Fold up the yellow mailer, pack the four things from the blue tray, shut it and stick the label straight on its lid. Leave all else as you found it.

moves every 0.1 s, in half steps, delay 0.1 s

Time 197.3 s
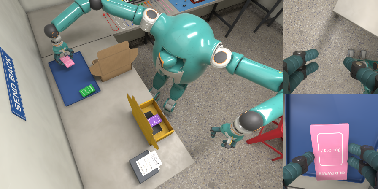C561 R387714419500600500431499428052t500465645i512534646m488534646e439642470 L604694292497600496419500559040t500529645i512472647m488472646e668641334

R551458411501476499500
R551460411501476499500
R552462410499476499500
R557466411499478499500
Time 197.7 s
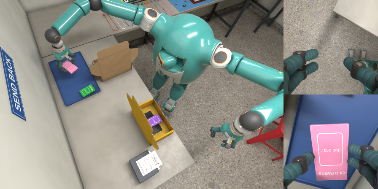C561 R398705400500600500445500416052t500465645i512534646m488534646e439638461 L604694292497600496419500559040t500529645i512472647m488472646e668641334

R559470414500478500500e506482451
R563476418500476500500e507484452
R570482423500476500500e507488455
R577492430500476500500e507490458
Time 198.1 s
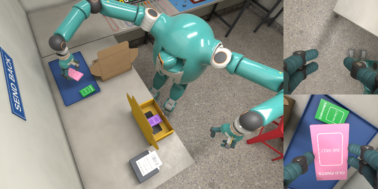C561 R412699382500600500460500408052t500465645i512534646m488534646e441635451 L604694292497600496419500559040t500529645i512472647m488472646e668641334

R581502435499476499500e507492461
R587506440499476499500e508492465
R594512448500476500500
R597514461499476499500
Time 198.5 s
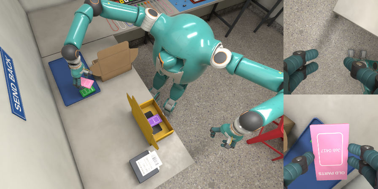C561 R431700370500600500478500402052t500465645i512534646m488534646e443633443 L604694292497600496419500559040t500529645i512472647m488472646e668641334

R600518475499476499500
R599516489500476500500
R599514500500476500500e507488487
R600514513499476499500
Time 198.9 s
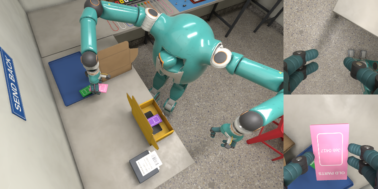C561 R453704367499600500496500400052t500465645i512534646m488534646e444632440 L604694292497600496419500559040t500529645i512472647m488472646e668641334

R603514524499476499500
R602516533500478497500
R604514534501476499500
R601514529500476500500e511488479
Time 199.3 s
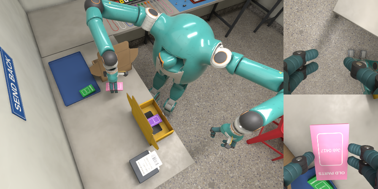C561 R475707374500600500514500401052t500465645i512534646m488534646e444631439 L604694292497600496419500559040t500529645i512472647m488472646e668641334

R600514519499476499500e515488467
R595514504500476497500e521496447
R591514489501476499500e528496433
R585514464500476500500
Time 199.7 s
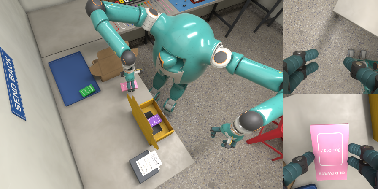C561 R495710375500600500531500405052t500465645i512534646m488534646e449629428 L604694292498600496419500559040t500529645i512472647m488472646e668641334

R578512443500478500500
R572512424501480499500
R565508414499482499500
R559506408499486499500e562518420
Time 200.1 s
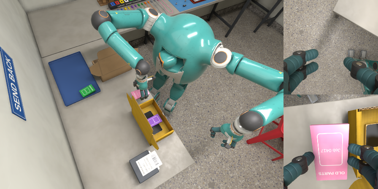C561 R511713360500600500546500411052t500465645i512534646m488534646e460632409 L604694292498600496419500559040t500529645i512472647m488472646e668641334

R553506404500492500500e566518424
R546504400500496500500e569522430
R541504401e570528437
R535508406
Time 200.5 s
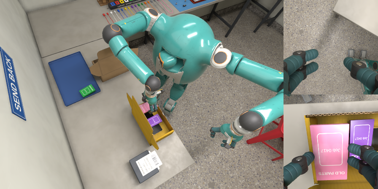C561 R522714339500600501549501413052t500465645i512534646m488534646e475637393 L604694292497600496419500559040t500529645i512472647m488472646e668641334

R531526422497500500500
R520558448
R508578473
R500572492e510538488
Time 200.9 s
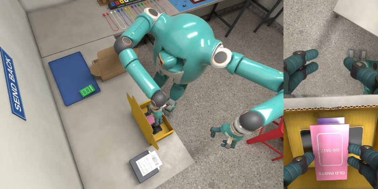C561 R527725327500600500549500413052t500465645i512534646m488534646e485648386 L604694292497600496419500559040t500529645i512472647m488472646e668641334

R500546500
R500522500
hold
hold
